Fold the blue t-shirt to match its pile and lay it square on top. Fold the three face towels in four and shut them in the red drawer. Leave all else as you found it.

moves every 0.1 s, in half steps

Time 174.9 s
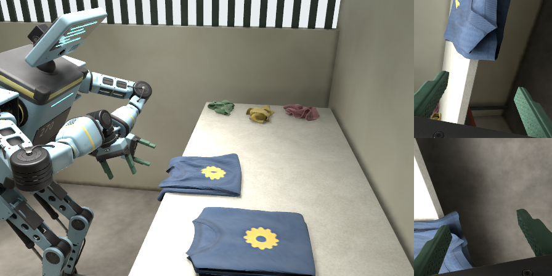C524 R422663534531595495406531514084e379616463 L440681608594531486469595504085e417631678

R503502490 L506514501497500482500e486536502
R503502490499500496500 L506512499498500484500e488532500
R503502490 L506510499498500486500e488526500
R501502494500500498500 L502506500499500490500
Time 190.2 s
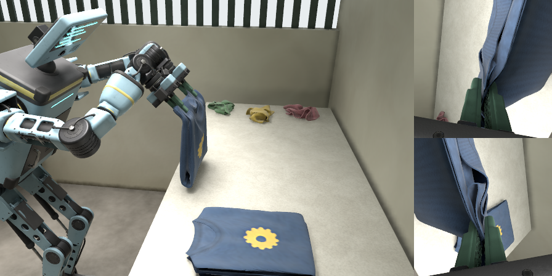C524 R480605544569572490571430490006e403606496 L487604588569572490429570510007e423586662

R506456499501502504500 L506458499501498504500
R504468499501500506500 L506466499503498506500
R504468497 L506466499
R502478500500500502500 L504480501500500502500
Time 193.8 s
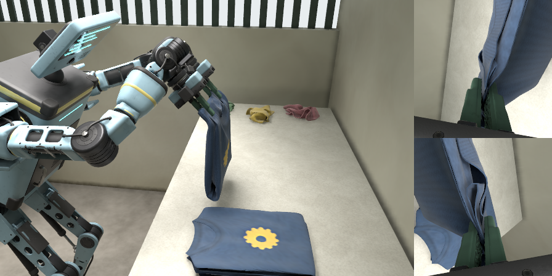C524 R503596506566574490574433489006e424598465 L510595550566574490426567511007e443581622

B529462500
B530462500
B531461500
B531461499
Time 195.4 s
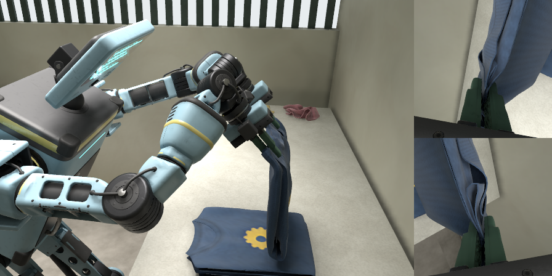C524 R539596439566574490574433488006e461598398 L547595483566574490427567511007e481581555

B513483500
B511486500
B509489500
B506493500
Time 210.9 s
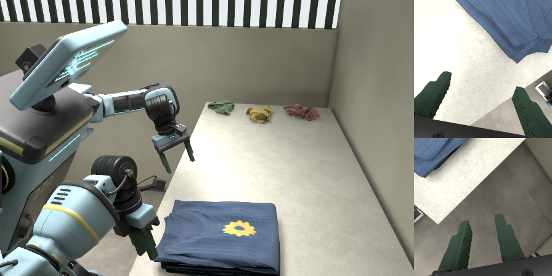C524 R464643410526597496576477439030e410615351 L476643516530595495416523451086e450607593

L477510453491482495500
L474514447489480494500
L471516442489476494500e529508453
L471520440487474492500
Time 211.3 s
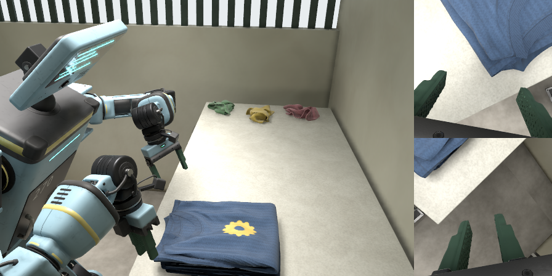C524 R464643410526597496576477439030e410614351 L470647504535594493427523436090e456610584

L470524438487472492500
L466530436485470492500e530518429
L468532436484468490500e529498427
L469534442484468490500e523486424
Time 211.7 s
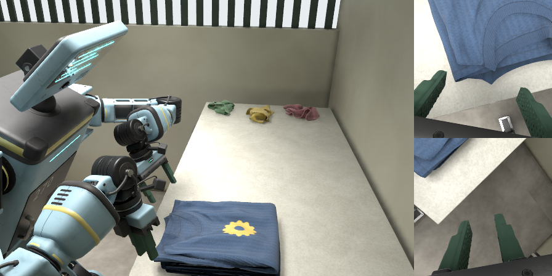C524 R464643410525597496576478439030e410615351 L463653490543590493445520419090e463612569

L469536444483468492500e517492423
L472540446480470491500e515496427
L472542450480472489500e511506428
L475542453480474489500e505508428
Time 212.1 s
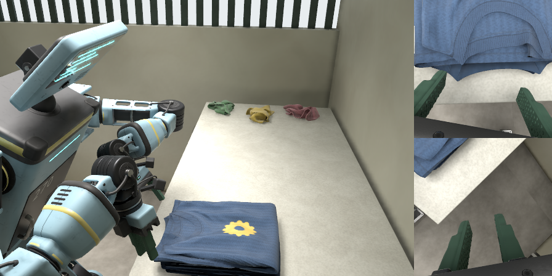C524 R464643410525597496576478439030e410615351 L457662479551585492467511406090e466611552

L478546459480476489500e500516431
L481546468482478489500e498532446
L487542478484482490500e494542462
L494538487489486494500e492538477
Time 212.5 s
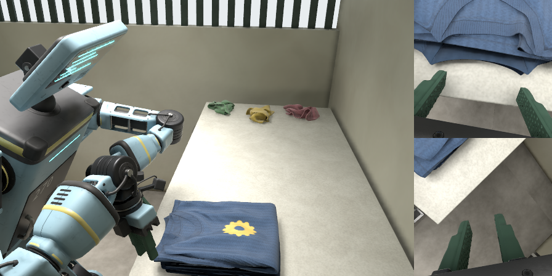C524 R464643410526597496576477439030e410615351 L454672473560580491482502402090e465617540

L499536496493490495500e495528491
L504534499e496522501
L506530499498500500500e497514505
L504520499
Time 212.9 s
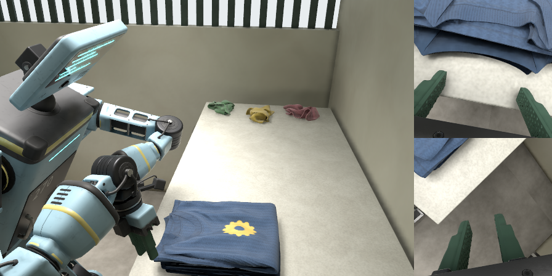C524 R464643410526597496576477439030e410615351 L455679472561579491486500401090e464622539

hold
hold
hold
L506500499
L514500498
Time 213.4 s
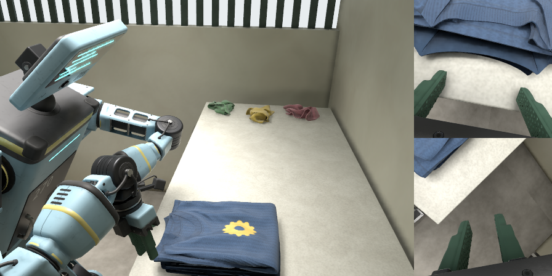C524 R463643410526597496576477439030e410615351 L456679472561579491486500401090e464623539

L518500497
L520498497
L522498497
L526500496
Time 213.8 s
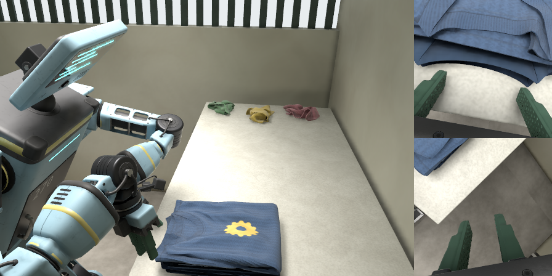C524 R463643410526597496576477439030e410615351 L460679472561579491486500401090e465622541

L530500496
L534500495
L534500495e503488508
L534502495e503488506
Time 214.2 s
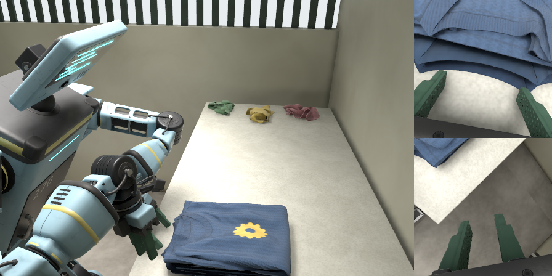C524 R463643410526597496576477439030e410615351 L467679470561579491486500401090e465620543

L534502495e501492506
L532502497e501492510
L526504498
L522504497
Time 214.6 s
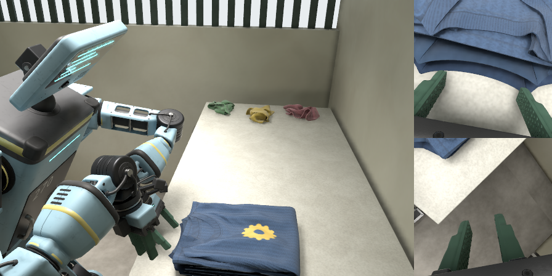C524 R463643410526597496576477439030e410615351 L473679470561579491486499401090e465618544

L520504497
L518504497
L514504500
hold
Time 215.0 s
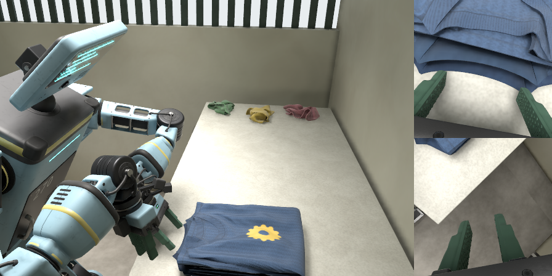C524 R463643410526597496576477439030e410615351 L475679469561579491486499401090e465618545

hold
hold
L506504499
L512506498500498500500
L516506500
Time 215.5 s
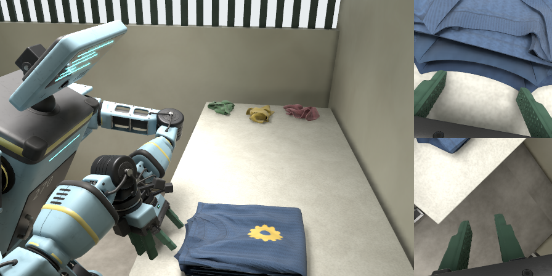C524 R463643410526597496576477439030e410615351 L476679469561579491486499401090e465618545

L520506499498496500500
L524506500
L524508500498496502500
L520508499
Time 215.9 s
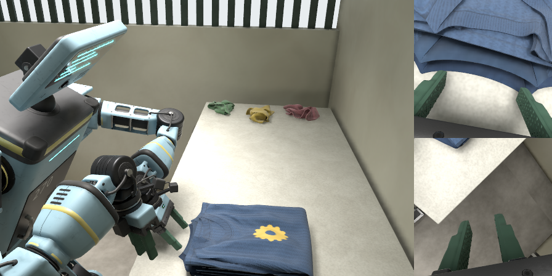C524 R463643410526597496576477439030e410615351 L480678469561579491488498401090e465618546

L516508498
L510508500500498500500
hold
hold
hold
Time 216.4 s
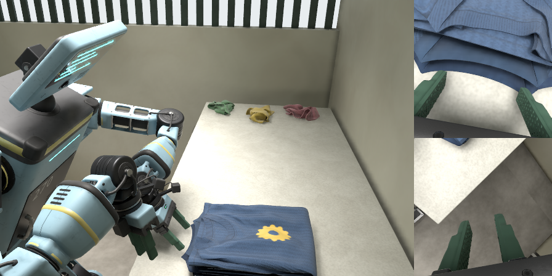C524 R463643410526597496576477439030e410615351 L482678469561578491489497401090e465618546

L486506504
L470504504e500500498
L460496504e501496496
L462488504
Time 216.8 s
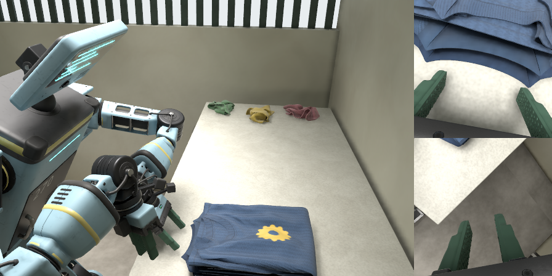C524 R464643410526597496576477439030e410615351 L478679470561579492489498401090e465618545

L467484507501502504500
L473474512501502508500
L477462524504502512500
L481446535506502513500e503462534
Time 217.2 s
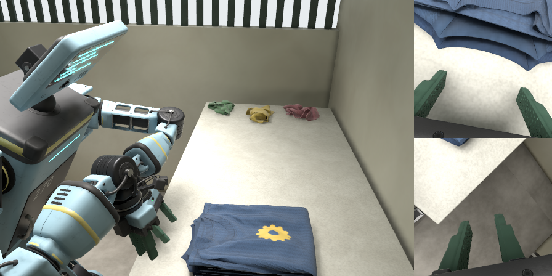C524 R464643410526597496576478439030e410615351 L470673473557582492488498401090e466616548

L488440544506504515500e501454548
L496442551504504516500e497454561
L500450557504502516500
L505456558505500518500
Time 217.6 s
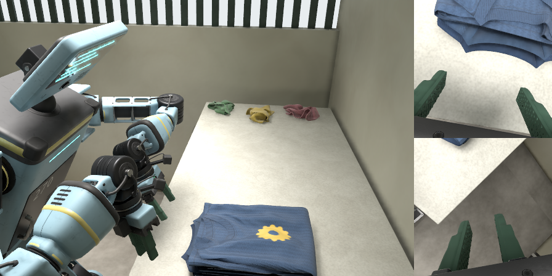C524 R464643410526597496576478439030e410615351 L468660483547588493485500401090e465607560

L507460562505498518500
L510462567503498518500
L512466569503500518500
L516468568504500516500
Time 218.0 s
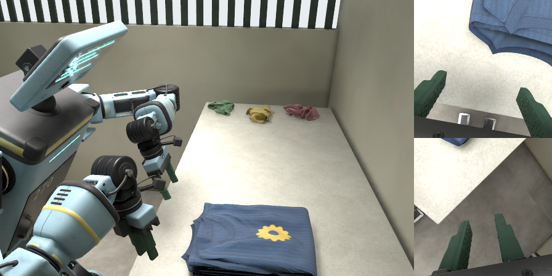C524 R464643410526597496576478439030e410615351 L470653495537593494486499401090e460602576

L518474566504498516500e469482563
L520480566502498514500e466486558
L519484562502500512500e467490551
L519488556504500512500
